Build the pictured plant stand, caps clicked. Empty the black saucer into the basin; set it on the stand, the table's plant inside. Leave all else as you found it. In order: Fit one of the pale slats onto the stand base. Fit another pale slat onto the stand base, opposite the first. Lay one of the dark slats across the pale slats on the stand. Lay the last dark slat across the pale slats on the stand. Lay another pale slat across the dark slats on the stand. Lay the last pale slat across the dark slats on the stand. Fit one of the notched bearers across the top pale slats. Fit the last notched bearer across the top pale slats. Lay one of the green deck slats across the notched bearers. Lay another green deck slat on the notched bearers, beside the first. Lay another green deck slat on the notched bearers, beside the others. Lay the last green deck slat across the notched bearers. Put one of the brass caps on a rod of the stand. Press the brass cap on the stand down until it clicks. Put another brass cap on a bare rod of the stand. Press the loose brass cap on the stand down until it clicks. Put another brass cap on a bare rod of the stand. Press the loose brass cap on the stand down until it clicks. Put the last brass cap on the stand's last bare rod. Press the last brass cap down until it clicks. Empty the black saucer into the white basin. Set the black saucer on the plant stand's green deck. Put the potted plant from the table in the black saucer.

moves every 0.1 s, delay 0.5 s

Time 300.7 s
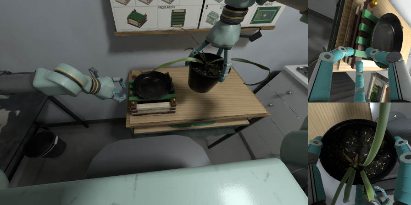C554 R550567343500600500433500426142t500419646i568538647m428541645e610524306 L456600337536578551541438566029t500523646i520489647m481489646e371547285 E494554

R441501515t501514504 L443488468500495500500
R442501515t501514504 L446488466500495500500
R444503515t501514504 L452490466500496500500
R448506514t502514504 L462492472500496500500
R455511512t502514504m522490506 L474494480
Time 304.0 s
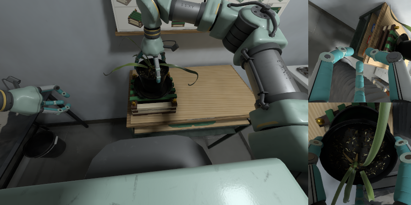C554 R497585359501600500433500426142t500419646i568538647m428541645e561532330 L407591316529578556531437571029t500523646i520489647m481489646e353550223 E494554

Rt502514504
R501499499t502514504 L501498499
Rt502514504
Rt502514504
R501497499t502514504
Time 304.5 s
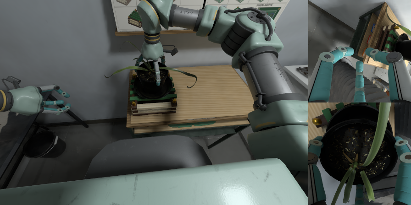C554 R497589359500600500433500426142t500419646i568538647m428541645e561535331 L407591316529578556531437571029t500523646i520489647m481489646e353550223 E494554

Rt502514504
Rt502514504
Rt502514504i479489505
Rt502514504
Rt502514504
Rt502514504
Rt502514504
R501499498t502509503i485493504m515493505
Rt500503501i496498502m504498502
Rt500499500i501500500m499500500
Rt500498500i502501500m498501500
Rt500497499i502501499m498501499
Rt500497499i503502499m498502499
R502499499t500489493i510507493m492505494
Rt500491494m494504495
Rt500494496i507505495
Rm499501499
Rt500501501
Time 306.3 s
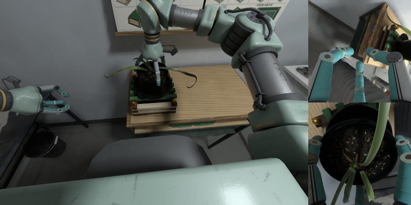C554 R496588359500600500433500426142t500415645i571539646m425542645e561535331 L407591316529578556531437571029t500523646i520489647m481489646e353549223 E494554

hold
R501497499
R501489499
R501480498
R501467498
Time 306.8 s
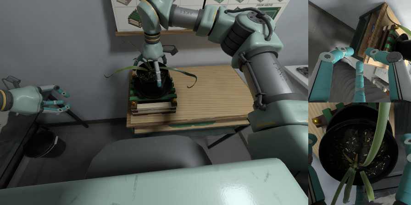C554 R497589359501600500433500426142t500406639i580546640m419546640e561535331 L407591316529578556531437571029t500523646i520489647m481489646e353549223 E494554

R502459497
R508456495
R518459490
R534470482
R548482474
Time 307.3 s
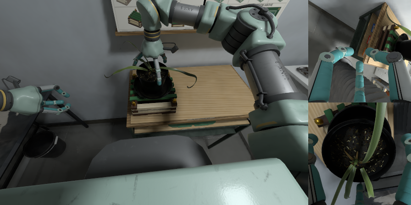C554 R497585359501600500433500426142t500407640i580546640m419547640e561533331 L407591316529578556531437571029t500523646i520489647m481489646e353549223 E494554

R557491470
R560495467
R560496467
R560496467
R560496467
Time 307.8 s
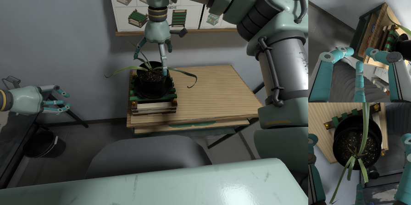C554 R503569355501600500433501426142t500407640i580546640m419547640e565522328 L407591316529578556531437571029t500523646i520489647m481489646e354550223 E494554

R560496467
R560496467
R560496467
R560496467
R560496467
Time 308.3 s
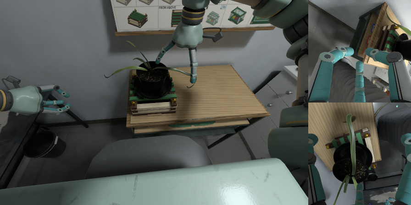C554 R527568343500600501433501426142t500407640i580546640m419547640e590522320 L407591316529578556531437571029t500523646i520489647m481489646e353550223 E494554

R558496468
R554496470
R543497476
R531498483
R517499490
